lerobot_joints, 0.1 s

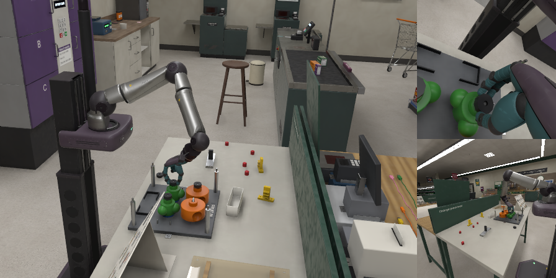R joints -14 66 -49 91 37 83 149, 408 -137 107, 0 0 -100, -95 30 0, 27, tips 12 25 124, 26 64 126, 7 69 126, -10 43 56, -22 42 51. Torso joints 829. Base. Camera 724 -1582 964, -11 91 -40, 99 13 4
{"j1.pos": -14.4, "j2.pos": 66.2, "j3.pos": -49.3, "j4.pos": 91.1, "j5.pos": 37.4, "j6.pos": 83.4, "j7.pos": 148.9, "grip.pos": 28, "thumb_x.pos": 12.2, "thumb_y.pos": 24.8, "thumb_z.pos": 124.1, "index_x.pos": 25.6, "index_y.pos": 63.7, "index_z.pos": 125.8, "middle_x.pos": 6.7, "middle_y.pos": 69.0, "middle_z.pos": 126.0, "ring_x.pos": -10.2, "ring_y.pos": 43.4, "ring_z.pos": 55.6, "little_x.pos": -22.1, "little_y.pos": 42.1, "little_z.pos": 50.6, "t1.pos": 829.3, "forward.pos": 0.0, "left.pos": 0.0, "turn_left.pos": 0.0}

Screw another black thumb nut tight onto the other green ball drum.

{"j1.pos": -15.3, "j2.pos": 65.2, "j3.pos": -49.5, "j4.pos": 91.6, "j5.pos": 37.3, "j6.pos": 83.9, "j7.pos": 149.3, "grip.pos": 42, "thumb_x.pos": 13.2, "thumb_y.pos": 16.8, "thumb_z.pos": 124.1, "index_x.pos": 24.6, "index_y.pos": 75.8, "index_z.pos": 125.8, "middle_x.pos": 5.7, "middle_y.pos": 79.0, "middle_z.pos": 126.0, "ring_x.pos": -10.2, "ring_y.pos": 42.4, "ring_z.pos": 57.6, "little_x.pos": -22.1, "little_y.pos": 41.1, "little_z.pos": 51.6, "t1.pos": 829.3, "forward.pos": 0.0, "left.pos": 0.1, "turn_left.pos": 0.0}
